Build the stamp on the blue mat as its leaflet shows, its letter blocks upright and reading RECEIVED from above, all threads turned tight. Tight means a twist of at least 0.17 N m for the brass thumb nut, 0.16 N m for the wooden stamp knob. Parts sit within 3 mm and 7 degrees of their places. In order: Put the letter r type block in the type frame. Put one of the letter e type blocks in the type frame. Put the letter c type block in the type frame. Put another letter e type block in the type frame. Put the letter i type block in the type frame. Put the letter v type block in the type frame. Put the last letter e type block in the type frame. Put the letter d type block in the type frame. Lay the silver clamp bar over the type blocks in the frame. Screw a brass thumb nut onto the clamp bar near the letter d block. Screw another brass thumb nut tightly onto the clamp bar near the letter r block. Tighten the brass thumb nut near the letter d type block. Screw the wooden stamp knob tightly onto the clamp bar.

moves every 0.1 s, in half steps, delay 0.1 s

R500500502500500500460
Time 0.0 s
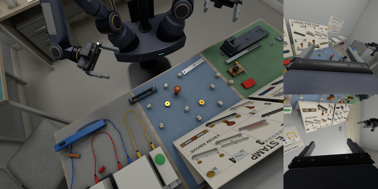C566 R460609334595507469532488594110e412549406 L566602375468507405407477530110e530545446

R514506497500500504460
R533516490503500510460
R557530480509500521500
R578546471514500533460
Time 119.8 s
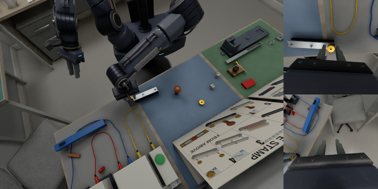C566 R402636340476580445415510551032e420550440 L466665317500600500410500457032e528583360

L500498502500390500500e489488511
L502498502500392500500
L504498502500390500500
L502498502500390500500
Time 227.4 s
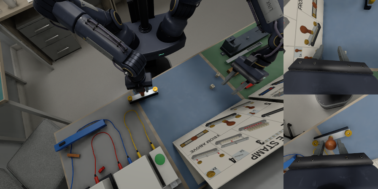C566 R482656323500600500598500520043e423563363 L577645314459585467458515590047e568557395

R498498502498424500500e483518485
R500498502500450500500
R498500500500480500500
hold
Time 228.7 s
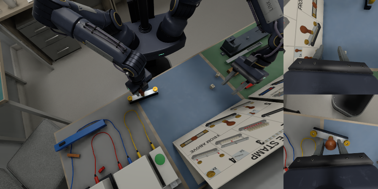C566 R482656323500600500576500565043e420567360 L577645314459585467458515590047e568556395

R500498502500500500479
hold
hold
hold
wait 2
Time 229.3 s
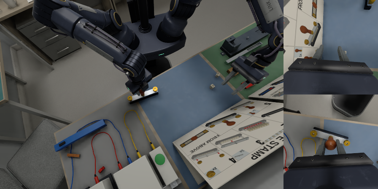C566 R482656323500600500576500565034e420567360 L577645314459585467458515590047e568556395

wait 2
R500500502500512498500
R500502502500532498500
R500502502500558500500
R500502502500586500500
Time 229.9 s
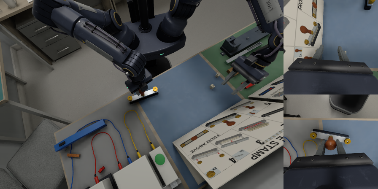C566 R482656323500600500586500551034e420566360 L576644315459585467458515590047e568556395

R500502502500604500500
R500502502500608500500
R500502502500610500500
R500502502500612500500
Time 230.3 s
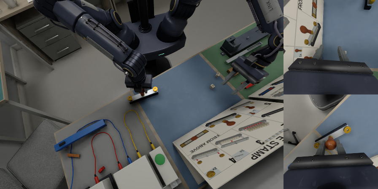C566 R482656323500600500598500479034e424563363 L576645314459585467458515590047e568557395

R500502502500612500500
R500502502500608500500
R500502502500612500500
R500502502500612500500
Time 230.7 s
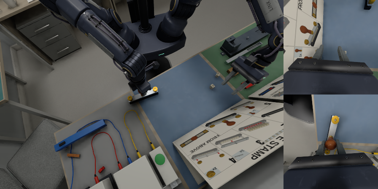C566 R482656323500600500551500414034e428559366 L576645314459585467458515590047e568557395

R500502502500612500500
R500502502500608500500
R500502502500610500500
R500502502500612500500
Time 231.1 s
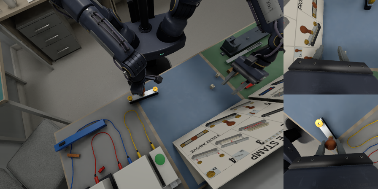C566 R482656323500600500471500404034e433557369 L576645314459585467458515590047e568557395

R500504502500612500500
R500504502500612500500
R500504502500610500500
R500504502500610500500
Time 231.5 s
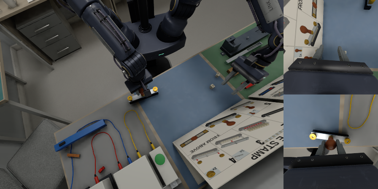C566 R482656323500600500410500456034e437555372 L577644314459585467458515590047e568557395

R500504502500610500500
R500504502500610500500
R500504502500610500500
R498504502500612500500
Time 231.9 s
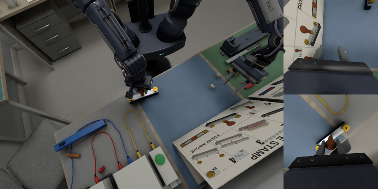C566 R482656323500600500407500536034e443553374 L577645314459585467458515590047e568557395

R498504502500612500500
R500504502500608500500
R500504502500610500500
R498504502500612500500
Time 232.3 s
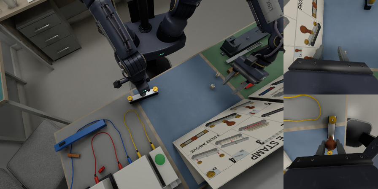C566 R482656323500600500463500593034e448552377 L577645314459585467458515590047e568557395

R498502502500612500500
R498502502500612500500
R500500502500586500500
R500500502500542500500
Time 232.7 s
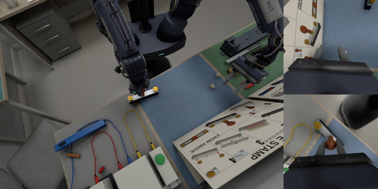C566 R482656323500600500541500591034e455551381 L577645314459585467458515590047e568557395

R500500502500512500500
hold
hold
R498500502500500500510
R498500502500500500509
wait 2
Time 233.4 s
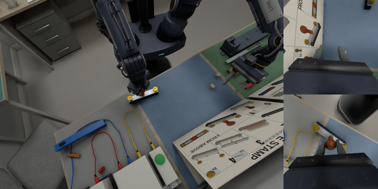C566 R482656323500600500551500586034e457551382 L577645314459585467458515590047e568557395

hold
hold
R498498502500488500500
R500498502500464500500
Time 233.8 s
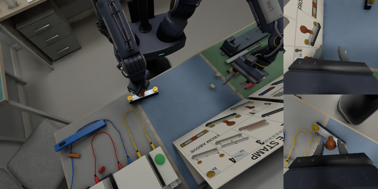C566 R482656323500600500551500586043e457551382 L577645314459585467458515590047e568557395

R498500502500436500500
R498500502500408500500
R498498502500390500500
R500498500500386500500
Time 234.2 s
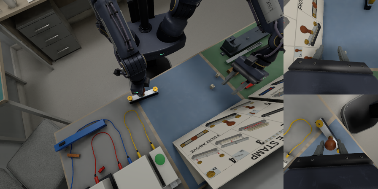C566 R482657323500600500508500600043e453551380 L577645314459585467458515590047e568557395

R500500500500386500500
R498500502500384500500
R498498502500386500500
R498498502500386500500
